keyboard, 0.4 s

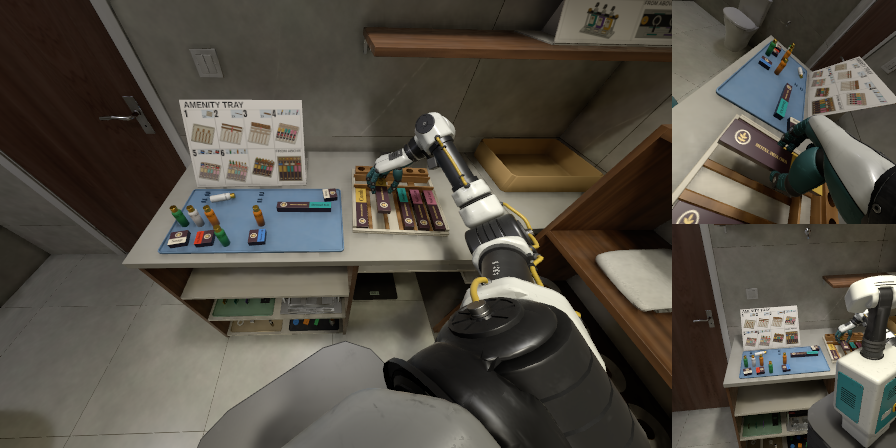R 158 472 560, -5 100 2, -100 -5 8, 37, tips 15 21 125, 22 71 127, 2 75 128, -10 40 66, -21 39 60. Base. Head -32 47. Camera 579, 2 76 65, 100 -2 0

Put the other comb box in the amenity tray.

> a1 f33 w1 x14
